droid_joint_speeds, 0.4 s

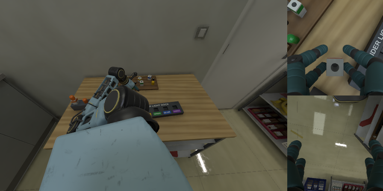R joints 128 50 -117 116 -67 83 149, 411 -181 274, 0 0 -100, 0 100 0, 112, tips 19 -66 131, 19 66 131, -19 66 131, -19 -66 131. L joints -48 10 79 124 66 -85 65, 148 586 122, 43 18 -88, 37 -93 -1, 25, tips 19 21 131, 19 -20 131, -19 -22 131, -19 22 131. Torso joints 718. Base. Head 74 47. Camera 73 77 618, 18 65 -73, 96 -27 0

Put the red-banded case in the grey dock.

[0.00, 0.00, 0.00, 0.00, 0.00, 0.00, 0.00, 0.00, 0.000, 0.000, 0.000, 0.000, 0.000, 0.000, 0.000, 0.000, 0.000, 0.000, 0.000, 0.000, -0.06, -0.44, -0.09, 0.37, 0.18, -0.11, -0.66, 0.78, 0.000, 0.000, 0.000, 0.000, 0.000, 0.000, 0.000, 0.003, 0.002, 0.000, 0.000, 0.000, 0.001, 0.000, 0.000, 0.000, 0.00, 0.00]
